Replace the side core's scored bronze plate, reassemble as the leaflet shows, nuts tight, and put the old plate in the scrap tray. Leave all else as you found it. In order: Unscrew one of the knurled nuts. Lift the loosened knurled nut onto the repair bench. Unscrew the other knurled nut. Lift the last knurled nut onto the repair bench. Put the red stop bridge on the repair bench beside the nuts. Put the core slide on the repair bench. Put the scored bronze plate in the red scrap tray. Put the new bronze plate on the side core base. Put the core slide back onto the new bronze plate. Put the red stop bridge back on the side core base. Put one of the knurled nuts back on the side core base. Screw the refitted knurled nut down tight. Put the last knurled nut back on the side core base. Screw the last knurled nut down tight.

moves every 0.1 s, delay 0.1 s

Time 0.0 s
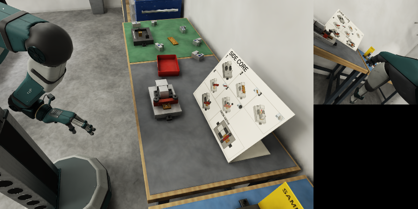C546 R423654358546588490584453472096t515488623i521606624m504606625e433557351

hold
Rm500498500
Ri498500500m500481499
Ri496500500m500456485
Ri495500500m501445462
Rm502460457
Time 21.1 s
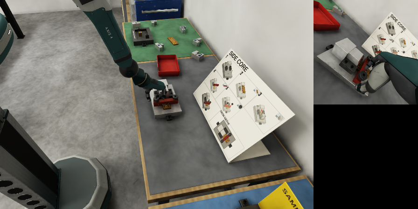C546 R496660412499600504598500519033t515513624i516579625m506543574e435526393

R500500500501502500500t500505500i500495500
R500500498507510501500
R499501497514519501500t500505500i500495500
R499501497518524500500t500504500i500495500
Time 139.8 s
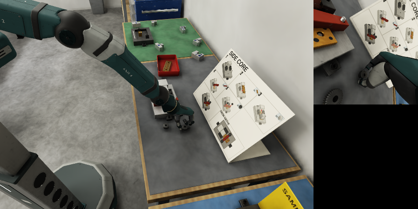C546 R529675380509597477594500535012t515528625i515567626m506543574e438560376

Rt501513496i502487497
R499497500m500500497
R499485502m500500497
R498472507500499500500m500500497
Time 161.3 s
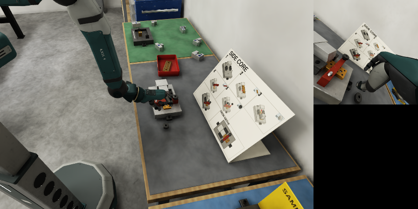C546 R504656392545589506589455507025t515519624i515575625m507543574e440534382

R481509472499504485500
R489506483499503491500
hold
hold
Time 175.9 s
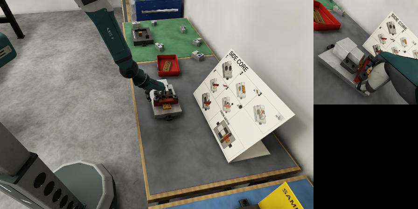C546 R495661412499600504598500519029t515516624i515578625m506543574e437527393

hold
R491499499
R484499497
R487499492
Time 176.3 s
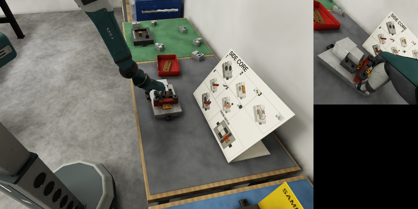C546 R494661412499600504598500519029t515516624i515578625m506543574e437526393

R493501488499500500500i500498500
R493501487499500500500i500494500
R490501490499500500500i500492500
R487500495i501491500
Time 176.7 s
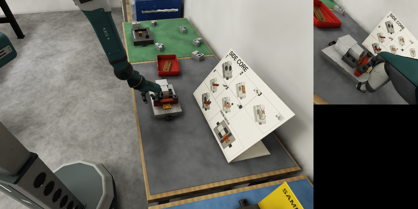C546 R491661408500600503598500519032t515516624i515583625m506543574e437524391

R486500501i502490500
R487501507501500501500i502490500
R489501513502500501500
R494501518502499500500
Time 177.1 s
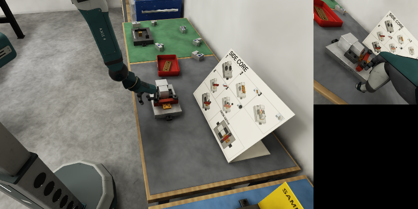C546 R486661407499600503598500518029t515516624i513577625m506543574e437523391

R501500520502499500500i502500500
R507500515i501504500
R511501511i501506500
R513501505i500508501
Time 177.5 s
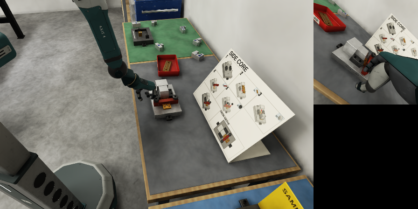C546 R485661413499600506598500519025t515516624i516569625m506543574e436524395

R513500500i499510501
R511500493499500500500i498510501
R509500488498500500500i498509500
R505501483i498506500
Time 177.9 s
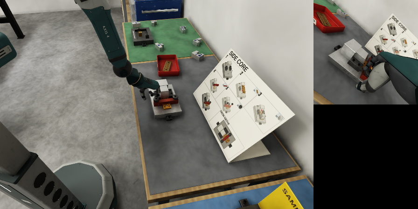C546 R490661414499600505598500519028t515517624i518576625m506543574e436525395

R501501482498501500500i498500500
R495501485i497497500
R491500489i498494500
R488500494i499492500
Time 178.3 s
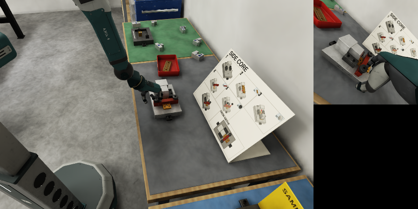C546 R491661408499600503598500519033t515516624i515585625m506543574e437525392

R487500499i501491500
R487501506501500500500i502490500
R489501513502499500500i502490500
R494500518502499500500i502493500
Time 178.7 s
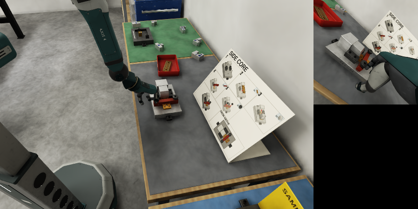C546 R486661407499600504598500518030t515516624i513580625m506543574e437523391

R500501522i502497500
R506501518501499501500
R510501513501500501500i501505500
R509500509i500507500
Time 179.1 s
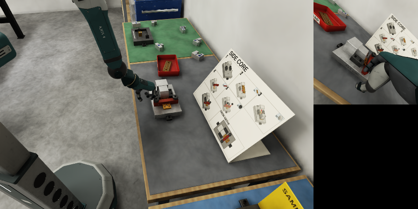C546 R485661413499600506598500519025t515516624i516569625m506543574e436524395

R507500507501500500500i500509501
R512500505500500500500i499507501
R520500501i499502500
R521500493498500500500
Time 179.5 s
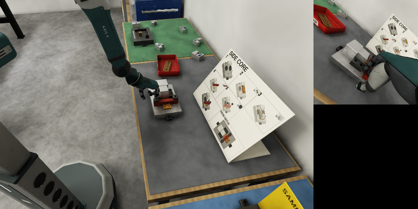C546 R489661416499600507598500519029t515517624i516577625m506543574e436525396

R516500487497499499500
R508500490495494498500
R502500496492490497500
R499500500491487496500
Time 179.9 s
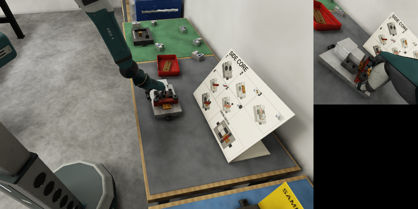C546 R496662412500600502598500522029t515516624i515577625m506543574e437527393

R499500501491486496500
R499500502491486496500
R499500502491486496500
R499500502491487496500
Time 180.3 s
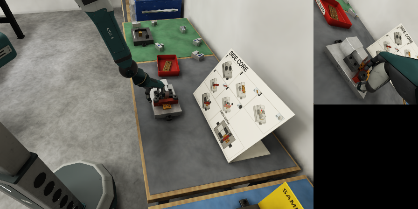C546 R496661412506599490591499541029t515516624i515577625m506543574e437527394

R499500501491488497500
R499500501494492498500
hold
hold
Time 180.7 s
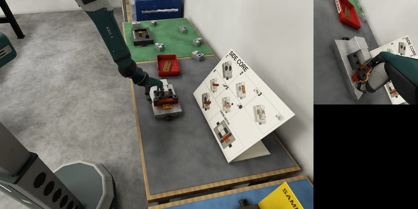C546 R496661412513597480583500555029t515516624i515577625m506543574e436527395

hold
Rt500505500i500496500
hold
Ri500496500
Rt499504500i500496500
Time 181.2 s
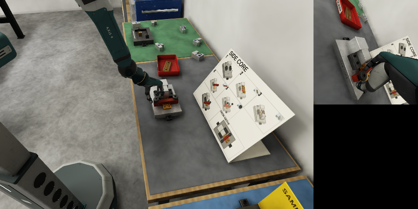C546 R495661412513597480583500556024t516520624i515575625m506543574e436527395

Ri500496500
Rt500503500i500496500
Rt500504500i500496500
Ri500496500
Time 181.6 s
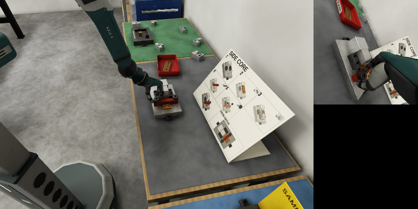C546 R496661412513597480583500555018t515523624i515570625m506543574e436527395

Rt500504500i500496500
Rt500504500i500496500
Rt500499500i500496500
Rt501508498i501492498
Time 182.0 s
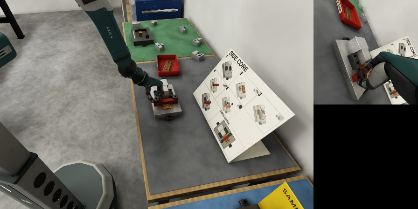C546 R496661412513597480583500555014t515526624i515566626m506543574e436527395

Rt503527490i504475490m500500497
Rt505542480i507462479
R500500499503504501500t506545476i508459476m500500497
R501499499508511504500t506545476i508459475m500500497
R502499498511517506500t507545476m500500497
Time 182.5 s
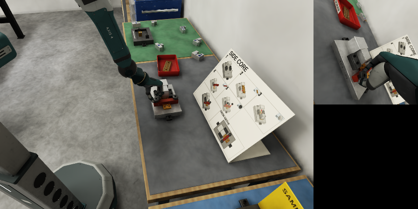C546 R495662412511598482585499552009t514529624i516564625m506543571e436527395

R502499498513519506500m500500497
R501500497513520505500m500500497
R501500497513520504500
R501500497513519503500t509544476m500500497
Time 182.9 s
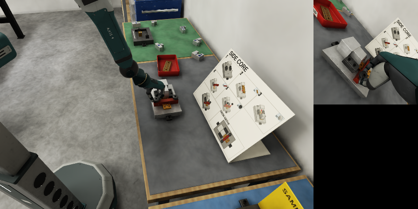C546 R496662412501600499596500526009t513529624i516564625m506543567e437527394

R500500497514519502500
R500500497514519501500
R499501497514519500500m500501498
R499501497515519499500
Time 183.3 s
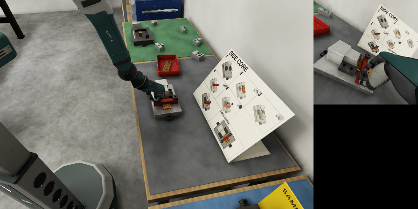C546 R496662412501598521600500495009t513530623i516564625m506544564e437528392

R499501497515518498500
R499501497512514498500
R499500498506507498500
R500500499502502499500
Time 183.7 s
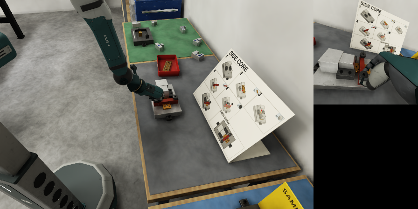C546 R495662412508593536597500477010t513530623i516564625m506544563e438529391

Rt510544476i508458475m500501500
R500500499
Rt505524492i503476491
Rt499500500i500499500m500499500
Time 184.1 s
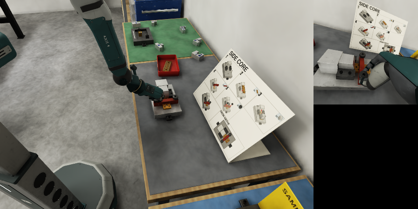C546 R495662412509593536597500476010t513530623i516564625m506545563e438530391

Rt500498500i501502500
Rt500497500i501504500
Rt501491500i501507500m500499503
Ri500509500m500500506
